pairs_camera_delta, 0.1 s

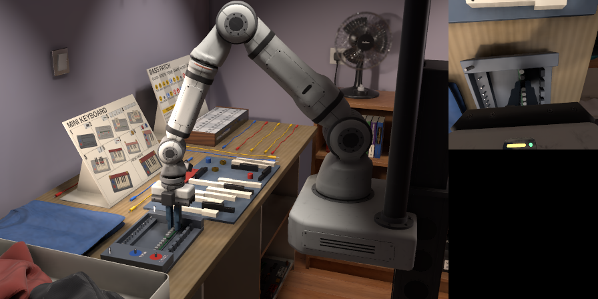R -140 211 1526, 0 95 32, 95 10 -30, 9. Base. Camera 718, 0 -95 -32

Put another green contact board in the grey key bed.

position x=+0 y=+4 z=+1 rotation rx=+0.2 ry=-0.1 rz=+0.2 grip=-3 | base forward=+0 left=+0 turn_left=+0.0
